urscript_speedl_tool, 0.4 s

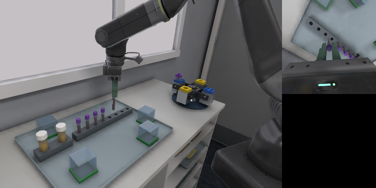R -79 307 656, 0 100 0, 6 0 -100, 14. Base. Camera 1264, 3 42 91, 100 -8 0

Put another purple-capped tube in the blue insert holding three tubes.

speedl(in_tool([0.166, -0.135, -0.082, 0.00, 0.00, 0.00]), a=5)
rq_move(233)
set_base([0.000, 0.000, 0.000])
